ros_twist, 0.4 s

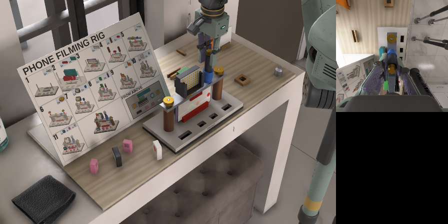R 541 126 218, 0 0 -100, -100 -3 0, 20. Base. Camera -235 953 1039, 56 -48 -68, -65 -76 0

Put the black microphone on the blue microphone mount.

twist: {linear: {x: -0.001, y: 0.000, z: -0.029}, angular: {x: 0.00, y: 0.00, z: 0.00}}
gripper: {position: 0.017}
cmd_vel: {linear: {x: 0.000, y: 0.000}, angular: {z: 0.000}}
